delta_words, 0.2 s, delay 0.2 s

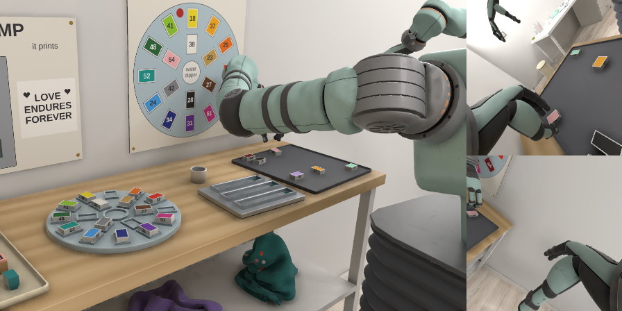R 436 190 1300, 0 100 0, -55 0 84, 81, tips 13 -10 103, 18 89 104, 3 90 105. L 122 343 1218, 3 100 2, -87 4 -49, 26, tips 12 -20 105, 17 -58 106, 3 -59 105. Base. Camera 1199, 2 31 95, 100 -5 0

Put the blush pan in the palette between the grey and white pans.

R right 0 tipaway 0 L right 16 down 12 away 19 cw 3 open 1t500500500i500500500m500500500 B500500500
